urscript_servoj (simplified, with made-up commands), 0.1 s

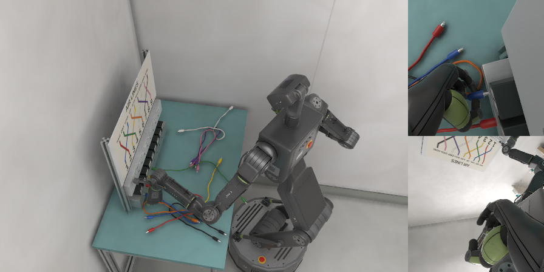R joints -49 21 19 131 -14 75 -102, 199 -233 318, 16 11 98, 32 94 -15, 17, tips 17 24 107, 17 69 108, 6 44 74, -10 40 66, -21 39 59. L joints 13 46 5 88 35 -93 134, 469 518 39, 62 -24 -75, 50 -61 61, 2, tips 15 -34 106, 19 -57 109, 7 -45 63, -10 -43 56, -22 -42 51. Torso joints 453. Base. Camera -435 1106 1746, 42 -48 -77, -76 -64 -2
right: servoj([-0.8506, 0.3589, 0.3378, 2.2875, -0.2496, 1.3032, -1.7839])
right: rq_move(209)
right: set_thumb([0.017, 0.024, 0.107])
right: set_index([0.017, 0.069, 0.108])
right: set_middle([0.006, 0.044, 0.074])
right: set_ring([-0.010, 0.040, 0.066])
right: set_little([-0.021, 0.039, 0.059])
left: servoj([0.2276, 0.8024, 0.0879, 1.5332, 0.6175, -1.6236, 2.3393])
left: rq_move(251)
left: set_thumb([0.015, -0.034, 0.106])
left: set_index([0.019, -0.057, 0.109])
left: set_middle([0.007, -0.045, 0.063])
left: set_ring([-0.010, -0.043, 0.056])
left: set_little([-0.022, -0.042, 0.051])
set_torso([0.453])
set_base([0.000, 0.000, 0.0000])

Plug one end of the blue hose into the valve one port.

right: servoj([-0.8495, 0.3592, 0.3371, 2.2873, -0.2501, 1.3021, -1.7837])
right: rq_move(208)
right: set_index([0.017, 0.070, 0.108])
left: servoj([0.2043, 0.7862, 0.1469, 1.5269, 0.6485, -1.5675, 2.3363])
left: rq_move(255)
left: set_thumb([0.020, -0.053, 0.096])
left: set_index([0.022, -0.037, 0.095])
left: set_ring([-0.011, -0.043, 0.056])
set_base([0.000, 0.000, -0.0002])
